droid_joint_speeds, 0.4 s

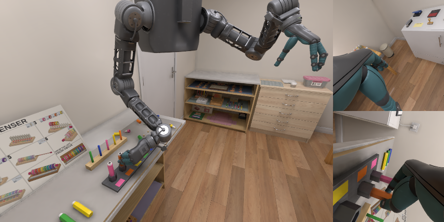R joints -20 10 -12 88 -60 -99 43, 209 -425 88, -66 -64 -39, 70 -71 -1, 8, tips 16 29 125, 16 58 126, 7 45 64, -10 43 57. L joints 50 39 -42 118 38 -98 49, 543 168 477, 0 0 -100, -100 0 0, 96, tips 15 12 123, 21 -106 124, 4 -106 125, -13 -107 122. Torso joints 727. Base. Camera 749 -541 570, -75 50 -43, 56 83 -1

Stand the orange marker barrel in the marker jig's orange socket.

[0.02, 0.00, 0.00, -0.02, 0.00, -0.01, 0.00, 1.00, -0.001, -0.004, 0.000, 0.000, 0.002, 0.000, 0.000, 0.000, 0.000, 0.000, 0.000, 0.000, 0.00, 0.00, 0.00, 0.00, 0.00, 0.00, 0.00, 0.00, 0.000, 0.000, 0.000, 0.000, 0.000, 0.000, 0.000, 0.000, 0.000, 0.000, 0.000, 0.000, 0.000, 0.000, 0.000, 0.000]
